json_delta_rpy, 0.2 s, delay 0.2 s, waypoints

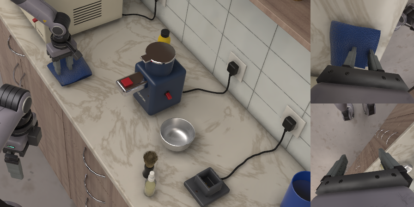R 341 7 291, 0 0 -100, 0 100 0, 94. L 241 558 27, -1 1 -100, -71 -71 -1, 36. Camera 694 -586 1277, -6 65 -76, 98 19 9

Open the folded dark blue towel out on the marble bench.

{"right": {"position": {"x": 0.2, "y": 0.6, "z": 0.1}}, "left": {"position": {"x": -9.0, "y": -23.5, "z": 11.5}, "rotation": {"roll": -0.6, "pitch": 0.4, "yaw": 0.0}, "grip": 0.45}}
